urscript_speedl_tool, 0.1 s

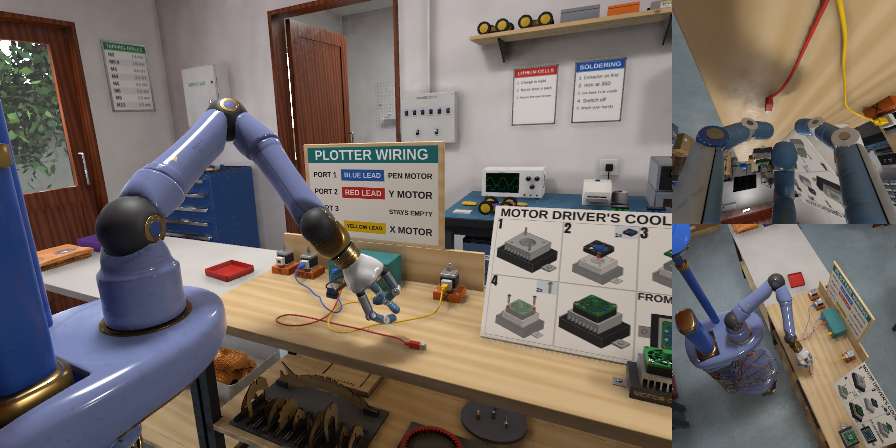R 108 406 845, 63 78 -4, 57 -43 70, 27, tips 0 -22 140, 20 11 147, 18 -10 95. Base. Camera 485, -1 24 97, 100 6 0

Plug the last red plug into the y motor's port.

speedl(in_tool([-0.042, -0.038, 0.075, 0.08, -0.10, 0.19]), a=5)
rq_move(206)
set_thumb([0.000, 0.000, 0.000])
set_index([0.000, 0.000, 0.000])
set_middle([0.000, 0.000, 0.000])
set_base([0.000, 0.000, 0.00])
